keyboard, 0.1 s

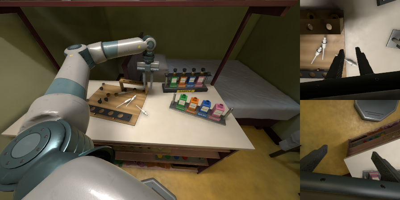R 449 296 77, 0 100 0, -83 0 56, 128. L -15 413 561, -3 99 -11, 99 2 -11, 33. Base. Head 34 44. Camera 554, 0 70 72, 100 0 0

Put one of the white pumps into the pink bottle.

L> a22 f17 w8 e5
